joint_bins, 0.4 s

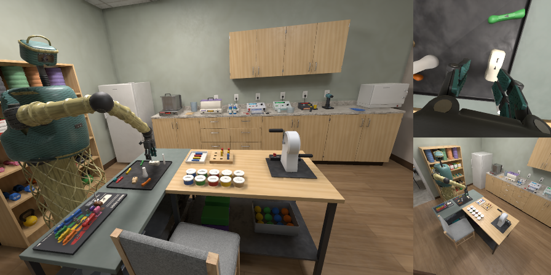R joints 99 -1 54 97 97 53 103, 606 204 97, 0 -1 -100, 19 98 -1, 59. Torso joints 762. Base. Camera 1313 -1060 712, -16 93 -33, 99 15 -6

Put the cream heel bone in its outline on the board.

117 116 129 107 130 130 107 135 128 128 128 128
